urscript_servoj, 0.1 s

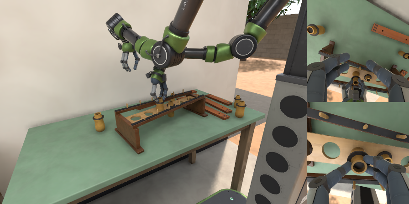R joints -50 25 68 35 -77 113, 398 251 169, 1 -3 -100, 40 -91 3, 21, tips 0 -19 145, 12 19 146, -12 19 147. L joints 20 23 95 43 -110 110, 579 328 312, 0 0 -100, 37 -93 0, 32, tips 0 25 146, 12 -24 147, -12 -24 147. Torso joints 797. Base. Camera -305 623 475, 84 -40 -38, -45 -89 -4
servoj([-0.8778, 0.4337, 1.1935, 0.6071, -1.3391, 1.9773]) # right
rq_move(213) # right
set_thumb([0.000, -0.019, 0.145]) # right
set_index([0.012, 0.019, 0.146]) # right
set_middle([-0.012, 0.019, 0.147]) # right
servoj([0.3485, 0.4005, 1.6652, 0.7550, -1.9262, 1.9243]) # left
rq_move(190) # left
set_thumb([0.000, 0.025, 0.146]) # left
set_index([0.012, -0.024, 0.147]) # left
set_middle([-0.012, -0.024, 0.147]) # left
set_torso([0.797])
set_base([0.000, 0.000, 0.0000])

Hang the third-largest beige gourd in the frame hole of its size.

servoj([-0.8769, 0.4416, 1.0849, 0.6233, -1.2558, 1.9146]) # right
rq_move(243) # right
set_thumb([0.000, -0.004, 0.140]) # right
set_index([0.012, 0.006, 0.142]) # right
set_middle([-0.012, 0.006, 0.142]) # right
rq_move(191) # left
set_thumb([0.000, 0.026, 0.145]) # left
set_index([0.012, -0.024, 0.146]) # left
set_middle([-0.012, -0.024, 0.146]) # left
